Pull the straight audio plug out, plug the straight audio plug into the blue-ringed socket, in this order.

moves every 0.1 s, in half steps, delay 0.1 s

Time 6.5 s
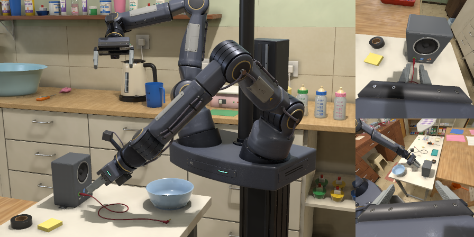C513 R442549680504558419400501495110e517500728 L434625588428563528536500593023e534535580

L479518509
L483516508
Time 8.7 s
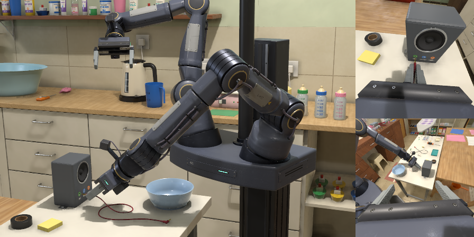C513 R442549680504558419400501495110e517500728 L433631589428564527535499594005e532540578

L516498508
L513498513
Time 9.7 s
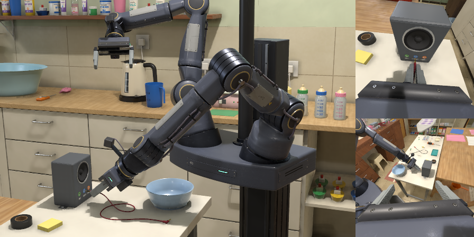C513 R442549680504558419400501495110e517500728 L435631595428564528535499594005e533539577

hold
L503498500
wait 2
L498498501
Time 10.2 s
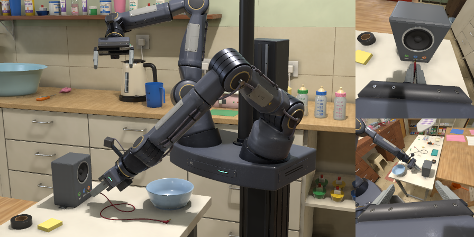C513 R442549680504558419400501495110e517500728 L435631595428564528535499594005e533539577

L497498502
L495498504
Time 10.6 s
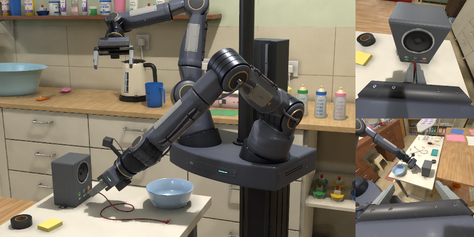C513 R442549680504558419400501495110e517500728 L433631595428564528535499594005e533539578

L491500505
L491498505
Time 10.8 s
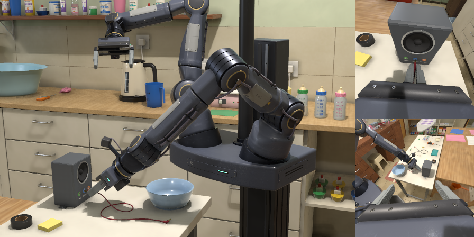C513 R442549680504558419400501495110e517500728 L433631596428564527535499594005e531539579

L489498506
L488498507
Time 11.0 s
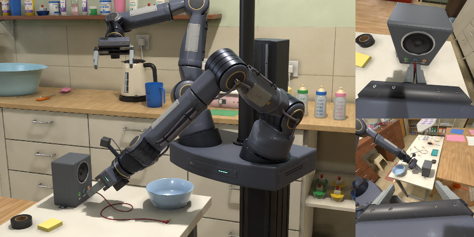C513 R442549680504558419400500495110e517500728 L432631596428564527535499594005e530540580

L489496506
L486496508
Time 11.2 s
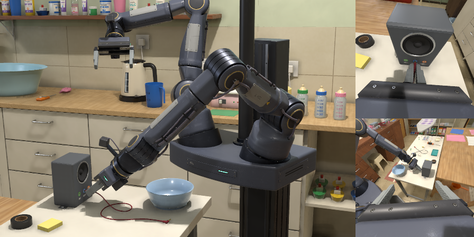C513 R443549680504558419400500495110e517499728 L431631596428564527535499594005e530539580

L485498509
L485498509
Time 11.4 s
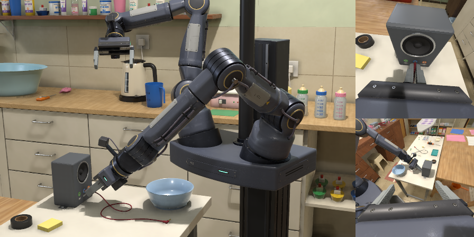C513 R443549680504558419400500495110e517499728 L431631596428564527535499594005e529539581

hold
L492496506
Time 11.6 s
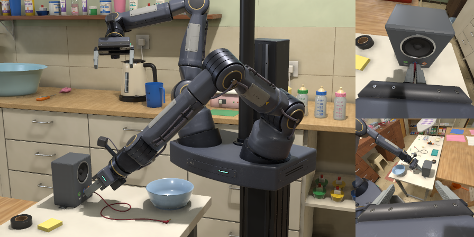C513 R443549680504558419400500495110e517499728 L430631596428564527535499594005e529540581

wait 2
L497498502
L501498502
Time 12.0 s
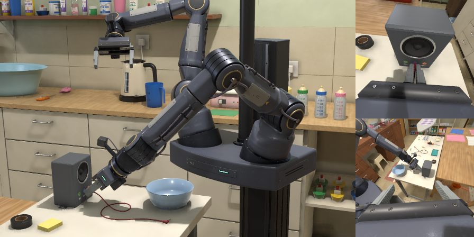C513 R443549680504558419400500495110e517500728 L430631596428564527535499594005e529539581

L503498500
L504498499
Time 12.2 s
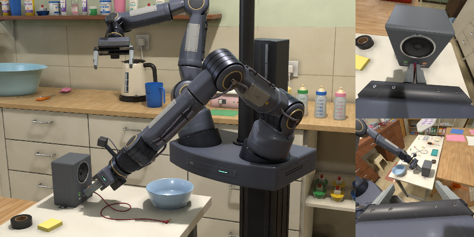C513 R442549680504558419400501495110e517500728 L430631596428564527535499594005e529540581

hold
hold
L504498499500500500518
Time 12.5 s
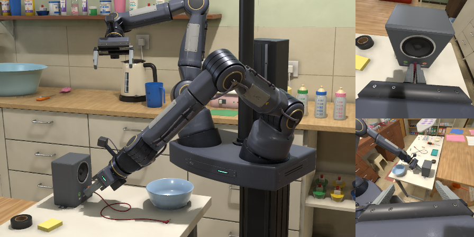C513 R442549680504558419400501495110e517500728 L430631596428564528535499594005e529540580

hold
hold
hold
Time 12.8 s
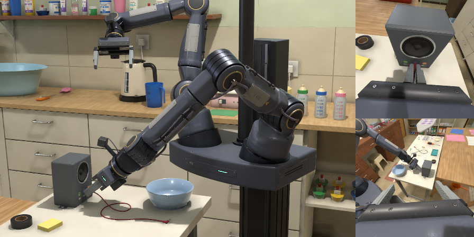C513 R442549680504558419400501495110e517500728 L430631596428564528535499594012e529540580

hold
hold
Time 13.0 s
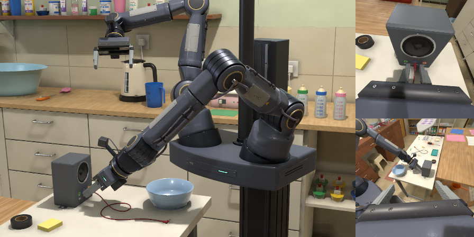C513 R442549680504558419400501495110e517500728 L430631596428564527535499594023e530540580

L506494501
L513486497
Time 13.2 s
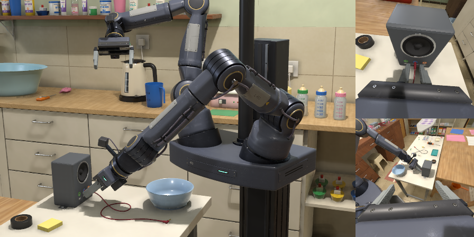C513 R442549680504558419400501495110e517500728 L431631596428564528535499594023e530540580

L524476492
L536466488
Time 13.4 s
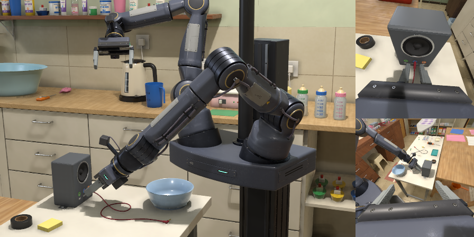C513 R442549680504558419400501495110e517500728 L432630596428564527535499594023e531539580

L545452483501500502516
L549440482
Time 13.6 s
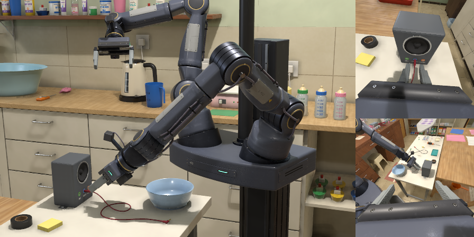C513 R442549680504558419400501495110e517500728 L436626594428564527535499594023e534535580

L549430482500500500536
L546424485
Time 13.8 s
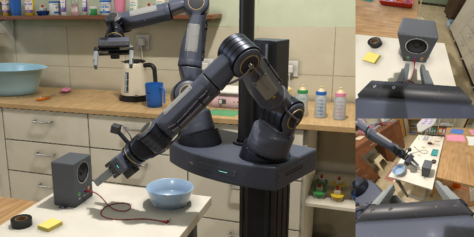C513 R442549680504558419400501495110e517500728 L441619592427563528535499594036e540530580

L537430489500502500527
L528438491
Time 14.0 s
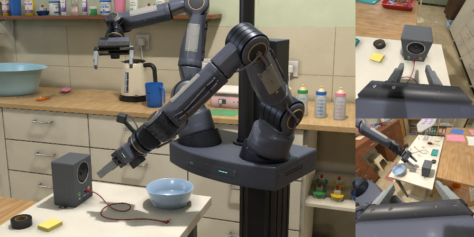C513 R442549680504558419400501495110e517500728 L447609590428563528535499594070e547520585

L518454494
L512468499
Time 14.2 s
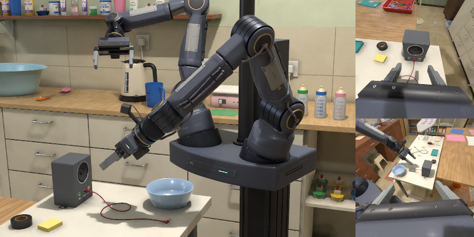C513 R442549680504558419400501495110e517500728 L448605589428563528536499593070e549518586

L507482500
hold
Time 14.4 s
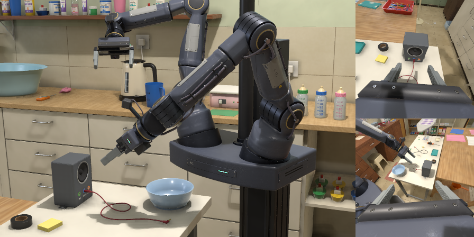C513 R442549680504558419400501495110e517500728 L449602589428563528536499593070e551516588

hold
hold
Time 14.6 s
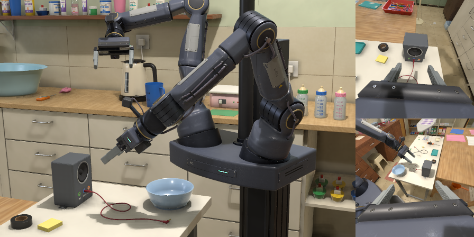C513 R442549680504558419400501495110e517500728 L449602589428563528536499593070e551516588

L503498500
hold
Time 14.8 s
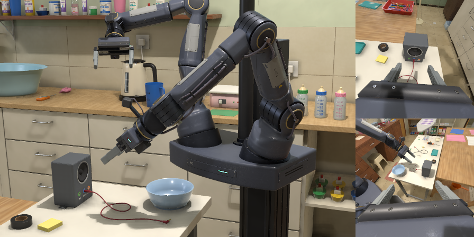C513 R442549680504558419400501495110e517500728 L449602589428563528536499593070e551516588

hold
hold
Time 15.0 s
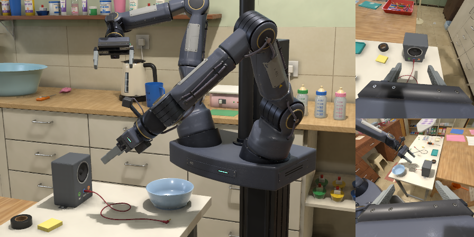C513 R442549680504558419400501495110e517500728 L449602589428563528536499593070e551515588

hold
hold
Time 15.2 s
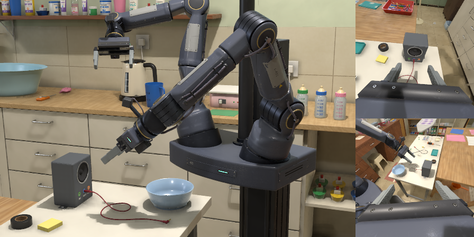C513 R442549680504558419400501495110e517500728 L449602589428563528536499593070e551515588

done
